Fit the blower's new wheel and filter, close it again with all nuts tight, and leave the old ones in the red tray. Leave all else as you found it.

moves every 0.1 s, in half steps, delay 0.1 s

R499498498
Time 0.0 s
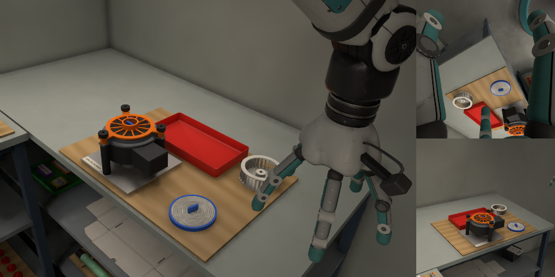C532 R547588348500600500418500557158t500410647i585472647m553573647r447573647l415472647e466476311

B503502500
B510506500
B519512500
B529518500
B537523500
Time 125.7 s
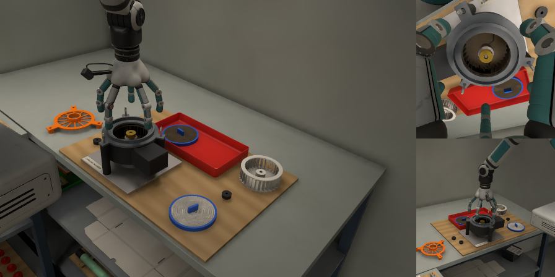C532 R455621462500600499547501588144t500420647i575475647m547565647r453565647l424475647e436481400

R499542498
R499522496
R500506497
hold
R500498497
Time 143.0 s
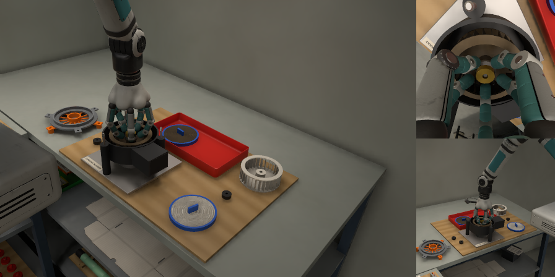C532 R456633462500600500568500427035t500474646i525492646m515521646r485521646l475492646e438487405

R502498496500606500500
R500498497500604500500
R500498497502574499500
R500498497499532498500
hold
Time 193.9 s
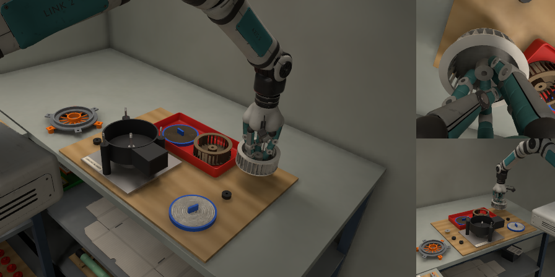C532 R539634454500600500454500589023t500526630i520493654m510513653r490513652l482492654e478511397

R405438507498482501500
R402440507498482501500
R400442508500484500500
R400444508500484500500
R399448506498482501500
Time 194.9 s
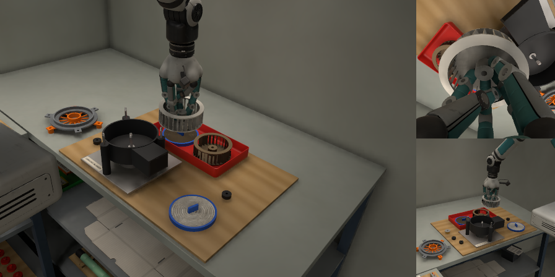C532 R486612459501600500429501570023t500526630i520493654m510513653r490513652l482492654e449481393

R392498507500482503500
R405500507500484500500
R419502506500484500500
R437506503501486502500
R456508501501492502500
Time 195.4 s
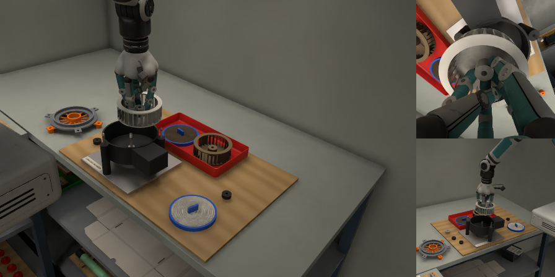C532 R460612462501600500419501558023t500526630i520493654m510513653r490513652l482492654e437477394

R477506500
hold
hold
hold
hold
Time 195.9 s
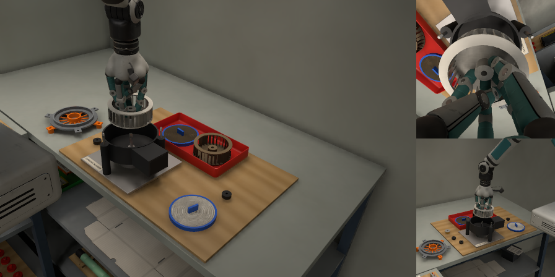C532 R455614462500600500418500557023t500526630i520493654m510513653r490513652l482492654e434477395

R500496497500498500500
R502498496
R502498496
hold
hold
R499520498
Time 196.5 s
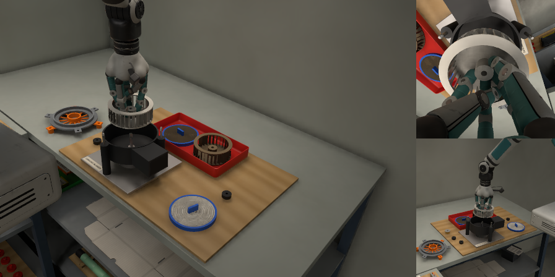C532 R455614462500600500417500556023t500526630i520493654m510513653r490513652l482492654e435477395

R497542500
R497550500
R499542498
R500524497
hold
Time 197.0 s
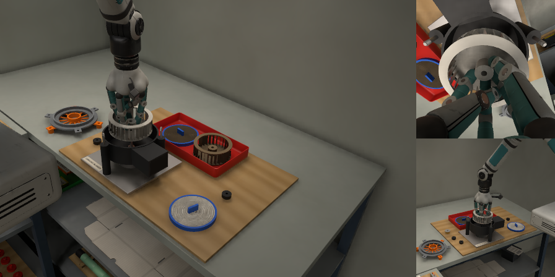C532 R455625462500600500417501556023t500526630i520493654m510513653r490513652l482492654e436482401

hold
hold
R500498497
R500502497
R500506497
R500508497
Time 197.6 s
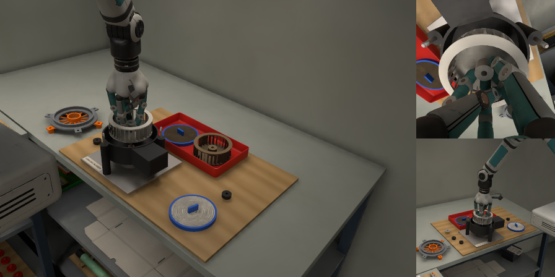C532 R455625462500600500417500556023t500526630i520493654m510513653r490513652l482492654e436483401

R500506497
R499504496
R499504496
R500504497
R500504497
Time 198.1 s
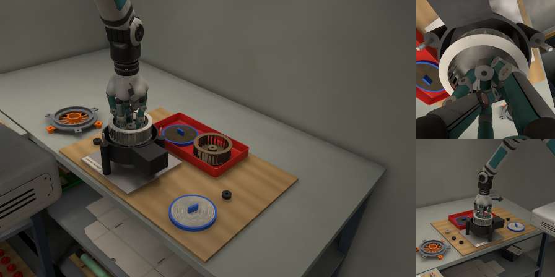C532 R455627462500600500417500556023t500526630i520493654m510513653r490513652l482492654e437484403

R500504497
R500508497
R500510497
R500510497
R500508497
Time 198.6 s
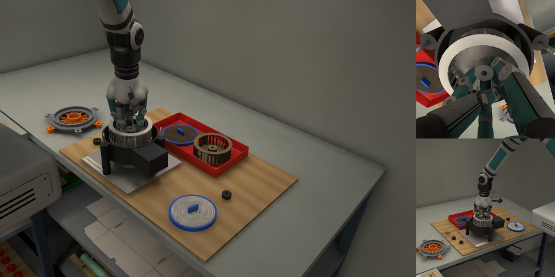C532 R455630462500600500417500556023t500526630i520493654m510513653r490513652l482492654e437485404

R500508497
R500508497
R500508497
R500508497
R500510497
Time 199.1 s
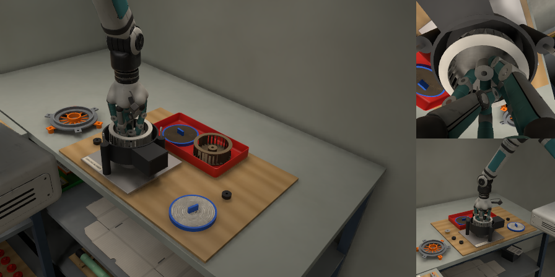C532 R455633462500600500417500556023t500526630i519493654m510513653r490513652l482492654e437487405

R500510497
R500508497
R500508497
R500508497
R500508497
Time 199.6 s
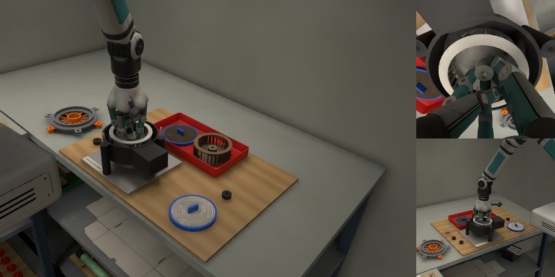C532 R455636462500600500417500556023t500526630i519493654m510513653r490513652l482492654e438489407

R500506497
R500504497
hold
R502500496
hold
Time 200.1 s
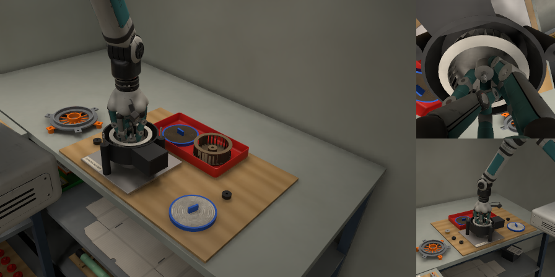C532 R455638462500600500417500556023t500526630i519493654m510513653r490513652l482492654e438490408

hold
Ri503503501m503506502r499507503l493505502
R500496497i504504501m503507502r499509503l491506502
R500482497i505504501m504508503r499509503l491507501
R500462497i504501501m503505502r498505502l497503500
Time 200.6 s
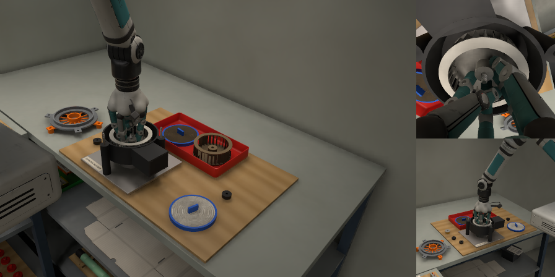C532 R455638462500600500417500556028t500526630i522496655m511517654r490518654l476496655e438490408

R500440497m502502501r498502501
R500426497r499499500l501499500
R500424497r500499500
R500434497
R502462499
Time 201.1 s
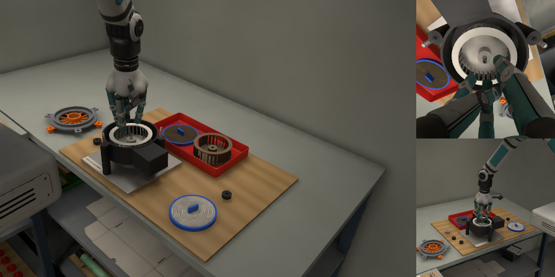C532 R455622462501600500417500556036t500526630i526497656m515521656r487522656l474499655e436481400

R502486499r499501500
Rr498502500
Rr499501500
Rt500499501r500501500
Rt500485511i509496501m506508501r493510501l491496501
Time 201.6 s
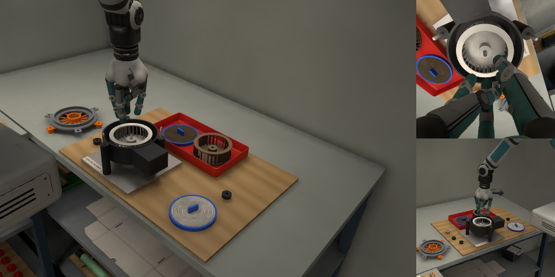C532 R455617462500600500417500556034t500526630i526497656m515521656r488521656l474499655e435479397

Rt500454524i529488501m518524501r483522501l471487501
Rt500424525i541483498m530541496r471538498l459481498
Rt500406506i547481492m528538493r465545491l453479492
Rt500434495i532487492m523530490r474533491l468486492
Ri522492492m513517492r484520492l478491492
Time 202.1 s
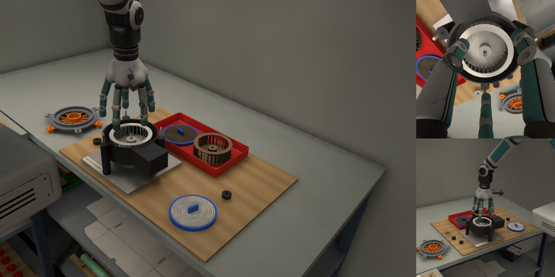C532 R455617462500600500417500556136t500425653i575476652m546564651r457560654l425476652e435479397

Rt500485494r490513493
Rr491511493
R500496497t500498498i501499499m500500499r495506495l500500499
R500484497t500505499i496501499m497496499r499501495l504502499
R499470498t500509500i492502500m495494500r503496497l508503500
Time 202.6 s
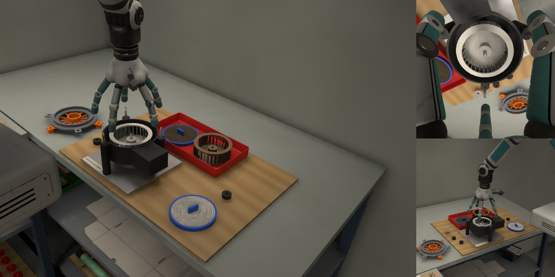C532 R455617462500600500417500556158t500412647i584473647m552572647r449569650l416473647e435478397

R497464510t500510500i491503500m495492500r504495498l509503500
R494468522500496500500t500510500i490503500m494492500r505494499l509503500
R494480535500492500500i490503499m494492499r505493499l510503499
R493492540500490500500t500505499i491503499m494492499r506492499l510503499
R491500542500490500500t500505500i491503500m494491500r506492500l510503500
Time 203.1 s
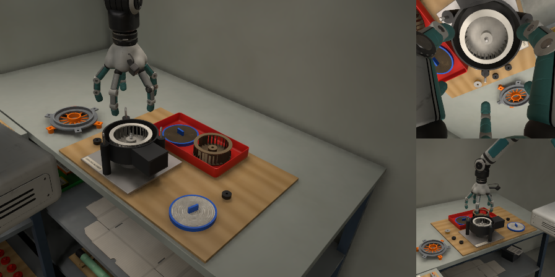C532 R454610469501600500415501553130t500427647i569478647m543559646r457559647l431478647e433477396

R491502542501488502500t500506500i491503500m494491500r506491500l510503500
R490504540501488502500t500507500i490503500m493491500r506491500l510503500
R491504542500488500500t500508500i489504500m493491500r507491500l511503500
R491504542500488500500t500508500i489504500m493491500r507491500l511503500
R491504542500488500500t500508500i489504500m493491500r507491500l511504500
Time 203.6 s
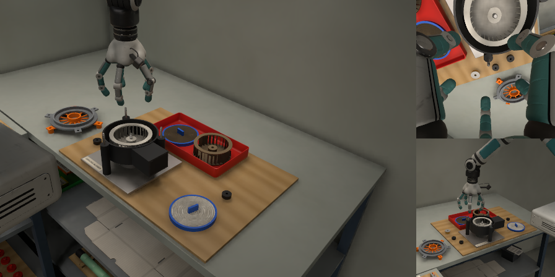C532 R451612481500600499410501543102t500437647i554482647m533546646r466546647l446482647e433483403

R491504542502488499500t500508500i489503500m493490500r507490500l511504500
R491504542503488500500t500508500i489503500m493490500r507490500l511504500
R491506542501490502500t500509500i489504500m493491500r507490500l511504500
R491506542500488500500t500510500i489504500m493491500r507491500l511504500
R491504542502488499500t500511500i495502500m497496500r503496500l505502500
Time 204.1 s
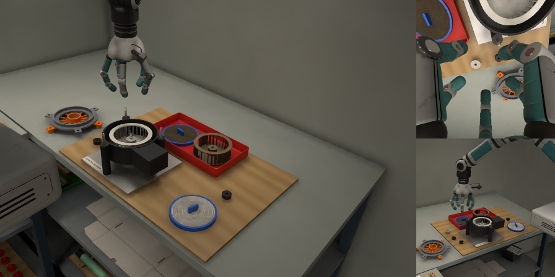C532 R449613493500600499406500533069t500450647i538488647m523532646r477532647l463488647e432491410

R491504542502488499500t500511500i495502500m498496500r503495500l505501500
R493506540501488502500t500511500i496501500m498497500r502497500l503501500
R492512539501488502500t500502499i495501499m498497499r503496499l504501499
R492518536500490500500t500506498i488504496m493491497r507491496l511504496
R493524533500490500500t500503500i499500500m500500501r501500500l501500500
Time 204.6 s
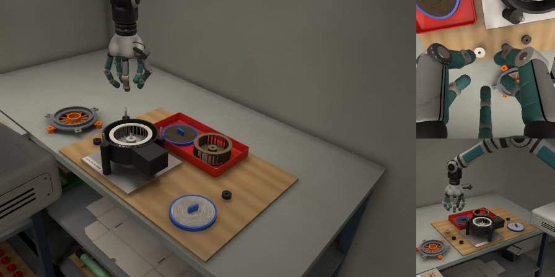C532 R446617506500600499402500521048t500464646i528491646m518524645r483524646l472491646e431503418

R493530528502488499500t500502500i498501500m499499500r501498500l502501500
R495536519502488499500t500507498i493502497m495493497r505493497l508502497
R497538512503488500500t500501501i503499501m502502501r498502501l497499501
R500540507501488502500t500500501
R501542502500488500500i507498502m504506502
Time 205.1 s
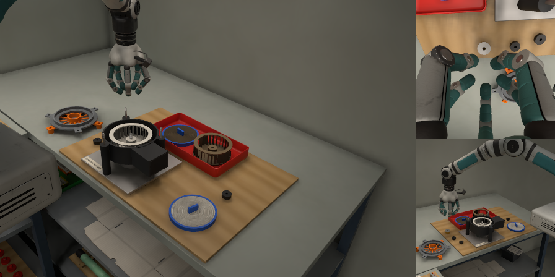C532 R445626511500600500401500511040t500469646i525492645m516522645r485521645l475492645e431512423

R500544500500488500500r498503501
R500544500502488499500
R500544500503490500500
R499542498501492502500
R500536497500494500500
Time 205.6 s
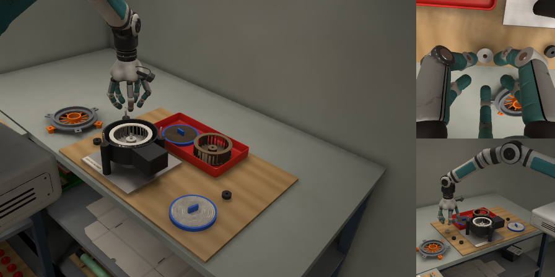C532 R445639512500600500400500501047t500468646i530490646m519526647r482525647l470490647e431521426

R502520499
R500506497
hold
hold
R500522497
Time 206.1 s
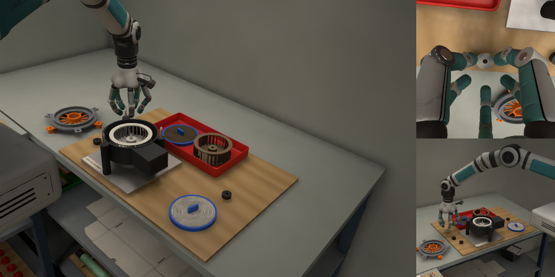C532 R445643512500600500400500499047t500468646i530490646m519526647r482525647l470490647e431525427

R500546497
R500552497
R500538500
R500522497
hold
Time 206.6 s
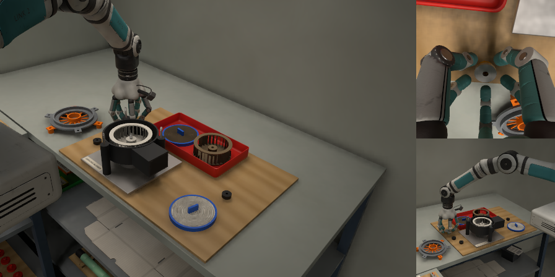C532 R445654513500600500400500499047t500468646i530490646m519526647r482525647l470490647e432534428

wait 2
Rt500501500i499500500m499499500r501498500l501501500
Rt500505500i496501500m497496500r503496500l505502500
Rt500508500i492502500m495493500r505493500l508503500
Rt500510500i490503500m494492500r503496500l505501500
Rt500505500i495502500m497496500r503496500l505501500
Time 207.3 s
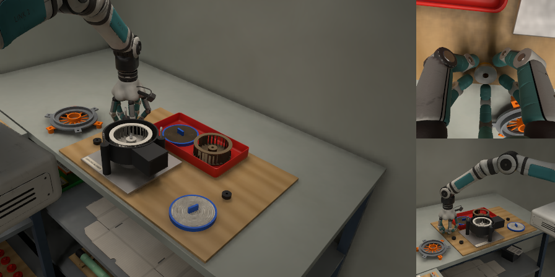C532 R445654513500600500400500499036t500474646i525492647m515521647r485521647l475492647e432534428

Rt500504500i496502500m498496500r503496500l504501500
Rt500502498i497501498m497496497r503496498l504501498
Rt500506497i493502496m495492495r505493496l508503496
R500496497t500504497i496501497m496494496r503495496l505502497
R500482497t500504498m497495497r503496497l504502498
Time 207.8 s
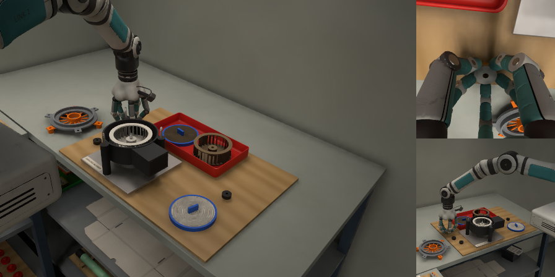C532 R445654513500600500400500499029t500477646i521493646m513519646r487518647l479493646e432534428

R500464497
R501440494
R501418492
R502398486500508500500
R504390479500516500500
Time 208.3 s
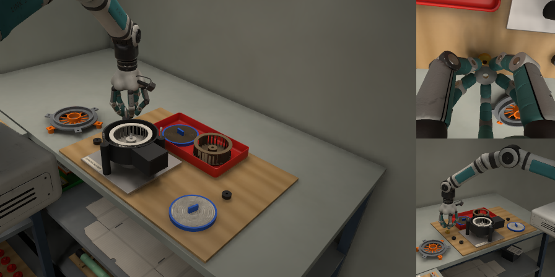C532 R445642512500600500400500499029t500477646i521493645m513519646r487518646l479493646e431524427

R507398470500520500500
R510414460500524500500t500505498i495502498m497494497r503495498l505502498
R512438443498526501500i496502499m497494498r502496498l504501498
R516458428498526501500i495502498m497494497r502495498l505501498
R518478408498526501500t500504498i496502498r502496498l504501498
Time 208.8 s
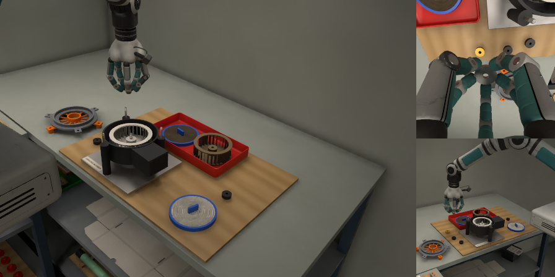C532 R447618501500600500402500521029t500477646i521493646m514519646r487518646l479493646e432497415

R522490393500526500500i497502498m497495497l503501498
R524496383500526500500m498495498
R524500386500526500500t500505498i496502498m497494497r503496498l504502498
R521508399497526500500t500504498i497501499m498495498r502496498
R517516417497526500500t500505498i496501498m497494497
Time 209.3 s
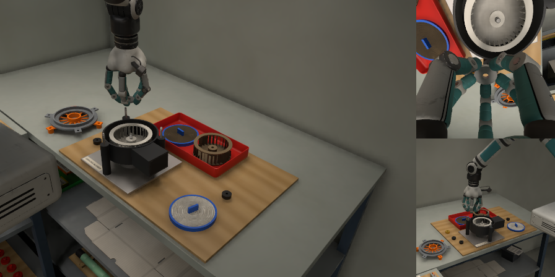C532 R453616473500600501410500544029t500477646i521493645m514519646r487518646l479493646e434481401

R512526443500520500500i496501499m497495498l503501499
R508530464500514500500
R504520482t500504498
hold
hold
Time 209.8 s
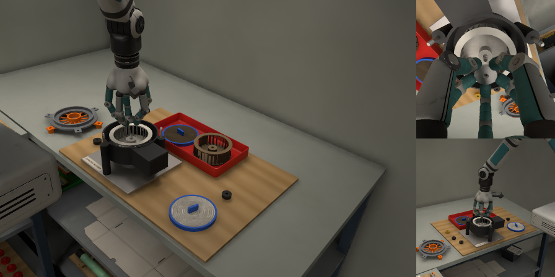C532 R455622462500600500417500556029t500477646i521493646m513519646r487518646l479492646e436481399

hold
R500514497
R500530497
R500536497
R502530499
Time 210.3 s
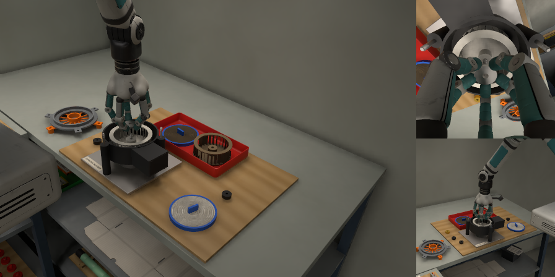C532 R455627462500600500417500556029t500477646i521493646m513519646r487518646l479492646e437483401

R500516497
hold
hold
R500498497
Rt500505498m498494498r502497499
R500504497
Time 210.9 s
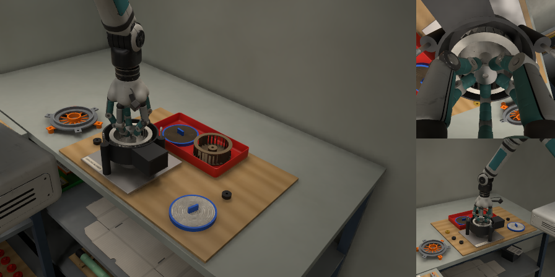C532 R455630462500600500417500556029t500477646i521493646m513519646r487518646l479492646e437485404

R500506497
R500506497
R500504497
R500504497
R500504497
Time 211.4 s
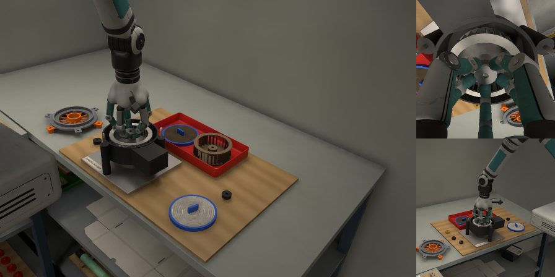C532 R455632462500600500417500556030t500477646i521493646m514518647r487518646l479493646e438486405

R500506497
R500506497
R502506499
R502506499
R500506497
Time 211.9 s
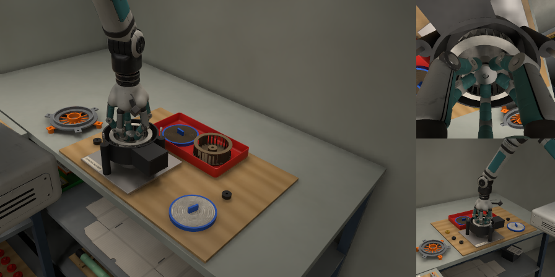C532 R455634462500600500417500556030t500477646i521493646m514518647r487518646l479493646e438488406

R500504497
hold
hold
Rm497494497r502496498l503501499
hold
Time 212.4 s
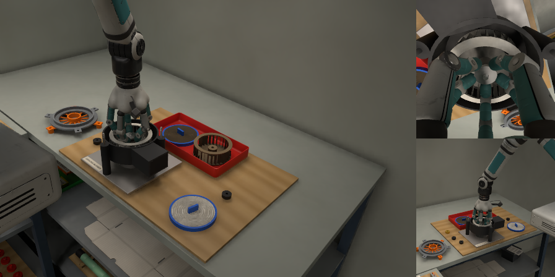C532 R455635462500600500417500556030t500477646i521493646m514518647r487518646l479493646e438488406

Rt500503498i497501498m498495497r501497498l502501499
Rt500501500i499500500m499499500r500499500l501500500
Rt500499500i501500500m500501500r500501500l499500500
Rm501501500r500501500
Ri501500500r499501500
Rt500499500i501500500m501501500r499501500l499500500
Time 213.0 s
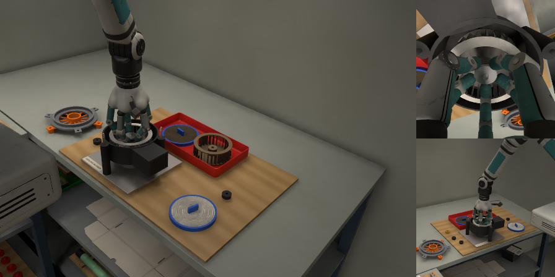C532 R455635462500600500417500556032t500476646i522493646m514520647r486519646l478492646e438488406

Rt500497500i503499500m502502500r498502500l497499500
Rm502502500
Rt500499500l498499500
hold
R500494497
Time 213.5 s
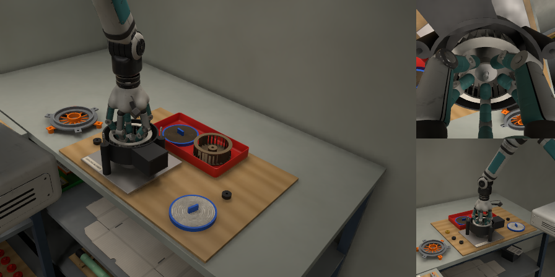C532 R455635462500600500417500556037t500473646i524492646m516521646r484521646l476492646e438488406

R500470497
R500444497r500501500
R499430506500496500500t500499500i501500500m500501500l499500500
R496434515500490500500i502500500
R493448533500478500500r499501500
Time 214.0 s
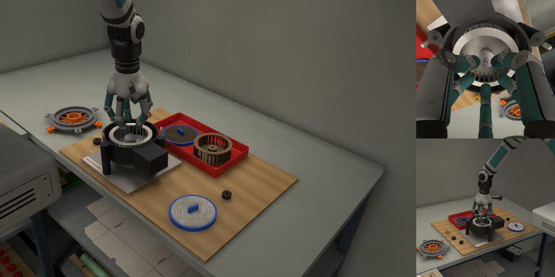C532 R455622464500600500415500553038t500473646i525492646m516522646r484522646l475491646e436481400

R490462550500470500500l499500500
R486478571498466501500t500499500
R481488587500464500500
R478494600500464500500
R479496601500464500500
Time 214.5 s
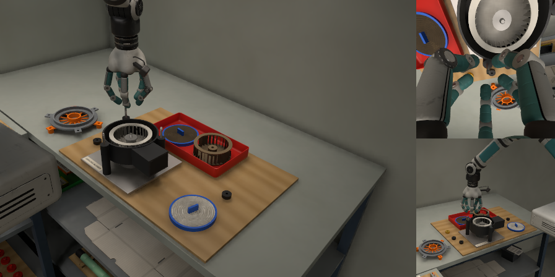C532 R451617485500600499403501524040t500472646i526492646m516522646r483523646l474491646e433489408

R480500596501464502500
R483506586503466500500
R486522568503466500500
R489540551502464499500
R492562536502464499500
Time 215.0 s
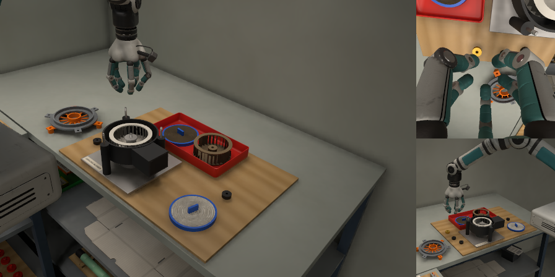C532 R446622507500600499400500491040t500472646i526492646m516522646r483523646l474491646e431507420

R494578525501466502500
R498582517501468502500
R498574511503472500500
R498560507502482499500
R498544504
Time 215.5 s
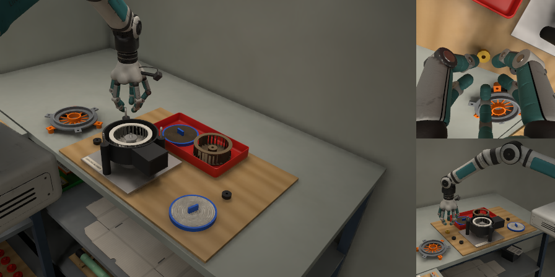C532 R445642512500600499407500464040t500472646i526492646m516522646r483523646l474491646e431525427

R500522503
R502504499503500500500
hold
hold
R500522497
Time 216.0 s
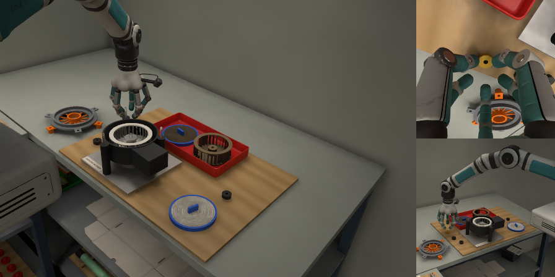C532 R445645513500600500407500464040t500472646i526492646m516522646r483523646l474491646e431527427

R500544497
R500550497
R500538497500500500500
R501522494
hold
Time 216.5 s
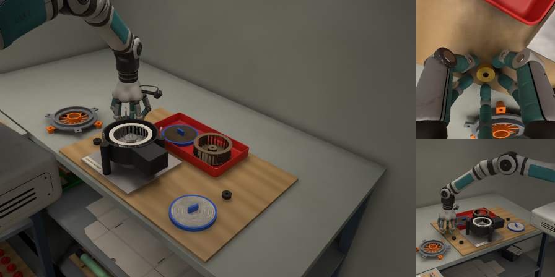C532 R445656512500600500407500464040t500472646i526492646m516522646r483523646l474491646e432536429

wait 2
Rt500501500i499500500m499499500r501499500
Rt500504500i496501500m497496500r503496500l504502500
Rt500508500i493502500m495493500r505493500l507503500
Rt500510500i491503500m497496500r506492500l509503500
Rt500504500i496501500m497496500r503496500l504501500
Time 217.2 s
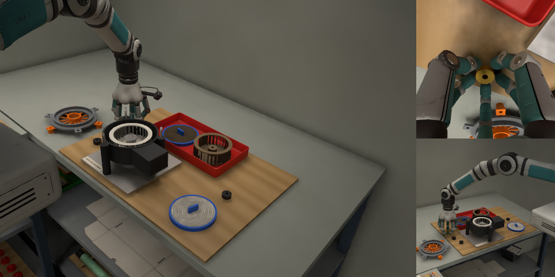C532 R445656512500600500407500464027t500479646i521493646m513517647r487517647l479493646e432536429

Rt500502500i495501500m497496500r500499500l504501500
Rt500503498i496501498m497496498r503494497l504501498
Rt500508496i491503495m494492495r507490494l510503495
R500496497m495492494l510503494
R500482497i492503495l509503495
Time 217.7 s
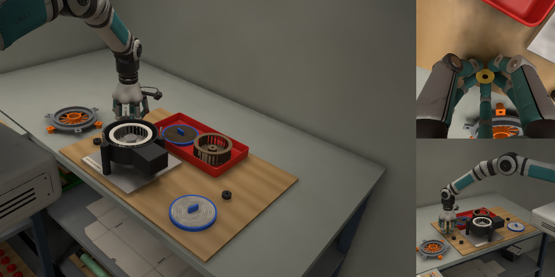C532 R445656512500600500407500464022t500481646i518494646m511515646r488516647l481494646e432536429

R500464497
R500440497m495494496
R502418493
R502396486500494500500
R503388480500486500500
